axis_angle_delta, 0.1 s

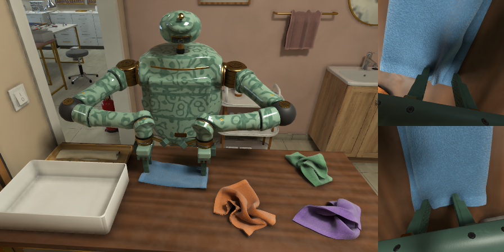R 379 -117 21, 0 1 -100, 100 0 0, 41. L 385 114 21, 0 0 -100, -100 -1 0, 41. Base. Camera 1161 100 686, -86 -5 -51, -6 100 0

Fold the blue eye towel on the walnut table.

right position: -0.6 0.0 -0.1; rotation: -0.44 0.90 0.01 0.3; gripper: 4.6
left position: -0.5 0.0 0.0; rotation: -0.20 0.98 0.05 0.1; gripper: 4.6
base: 0.0 0.0 0.0
